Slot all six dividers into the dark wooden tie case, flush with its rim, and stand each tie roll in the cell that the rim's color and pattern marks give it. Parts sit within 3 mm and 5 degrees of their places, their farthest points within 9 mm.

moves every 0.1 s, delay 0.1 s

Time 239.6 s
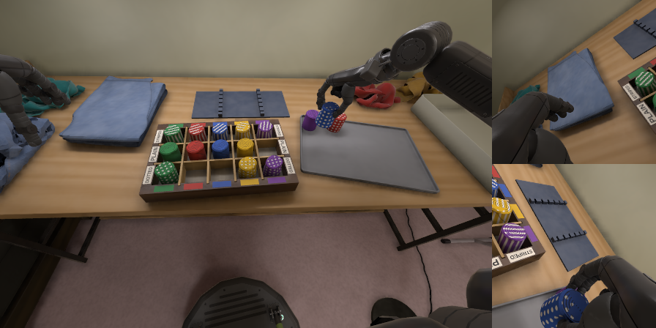C553 R557581362500600500442500581034t515521625i524570625m507571625r491540564l478539558e621547284 L408558319500600500519499402096t515512623i521394624m504394625r487393622l472396602e368548243 E489543

R444499470500494500500t500501500r499500501l501500501e489496514
R444499471500494500500
R444499471500494500500
R444500471499493501500
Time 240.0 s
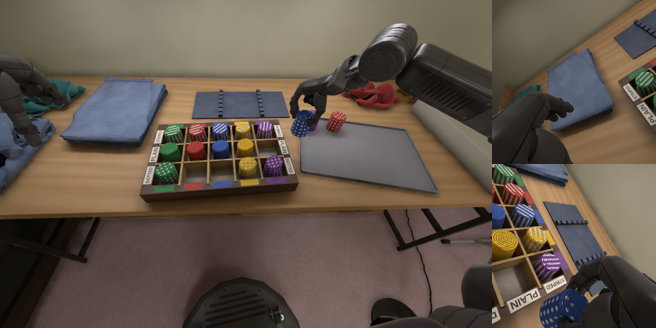C553 R536581351501600500435500576035t515521625i524570625m507571625r490540565l479539558e616545290 L408558319500600499519499402096t515512623i521394624m504394625r487393622l472396602e368548243 E489543

R444499471499493501500
R445499471500494501500e474493524
R444499471500494500500e470491526
R445499471500494500500e466491526
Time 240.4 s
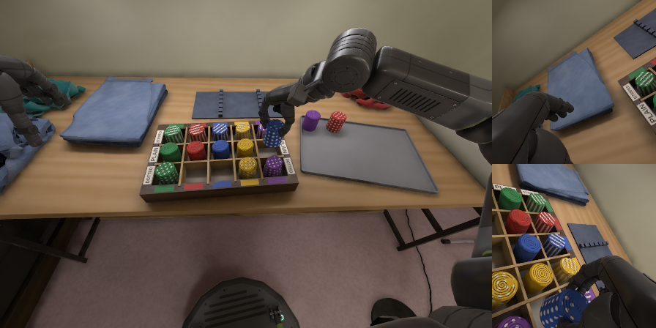C553 R515581340500600500429500571035t515521625i524570625m507571625r490540565l479539558e606543299 L408558319500600499519499402096t515512623i521394624m504394625r487393622l472396602e368548243 E489543

R444499471500494500500e462494527
R446500472500494501500e461493524
R446504471500494501500
R454507475
